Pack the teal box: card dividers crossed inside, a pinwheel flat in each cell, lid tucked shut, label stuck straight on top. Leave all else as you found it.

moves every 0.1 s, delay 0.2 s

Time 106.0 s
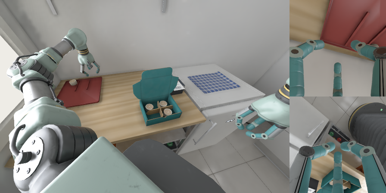C544 R595584295501600499408500460014t500485646i513508646m487508647e634537238 L404593411484596522459514410060t500538647i534481647m467481647e397551330 E536544

hold
hold
hold
R498498498 L489500497
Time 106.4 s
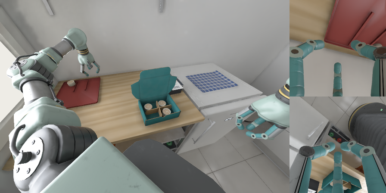C544 R595585294501600499408500460014t500485646i513508647m487508647e631537236 L404593411484596522459514410060t500538647i534481647m467481647e396551331 E536544

L480502496
L462505495
L446508493
L433511492
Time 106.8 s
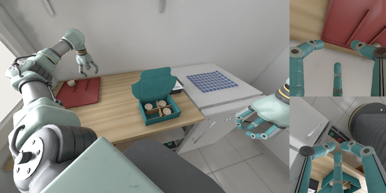C544 R595584294501600499409500460014t500485646i513508646m487508647e632537237 L400594410484596522459514410060t500538647i534481647m467481647e396552330 E536544

L427512491
L427512491
L431512491
L443509492
